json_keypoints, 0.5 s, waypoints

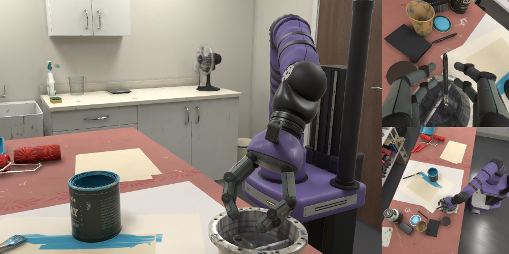R 544 488 146, 57 21 -80, 59 -78 22, 33, tips 18 -25 146, 18 25 146, -18 25 146, -18 -25 146. Camera 878 946 427, -43 -87 -23, -89 45 0
{"arm": {"points": [476.3, 463.2, 241.5, 528.5, 508.6, 139.9, 560.0, 467.2, 151.5], "thumb": [18.4, -24.8, 146.2], "index": [18.4, 24.5, 146.3], "middle": [-18.4, 24.5, 146.3], "ring": [-18.4, -24.5, 146.3]}}

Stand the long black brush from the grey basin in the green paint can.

{"arm": {"points": [495.1, 469.4, 216.2, 549.4, 512.3, 115.4, 577.0, 476.0, 125.7], "thumb": [18.4, -21.7, 146.2], "index": [18.4, 20.7, 146.3], "middle": [-18.4, 20.7, 146.3], "ring": [-18.4, -20.7, 146.3]}}
